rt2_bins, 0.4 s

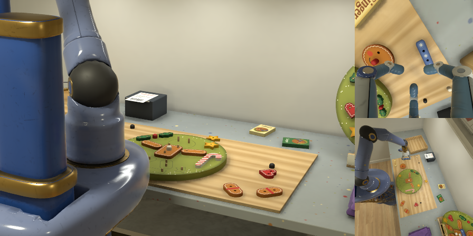R 472 305 69, 0 0 -100, 92 38 0, 44, tips 0 -30 132, 26 15 132, -26 15 132. Base. Camera -1008 -715 650, 86 41 -30, 43 -90 2

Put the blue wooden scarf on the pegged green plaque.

0 130 150 111 128 128 117 177 128 128 128 128 128 128 128 128 128 128 128 128
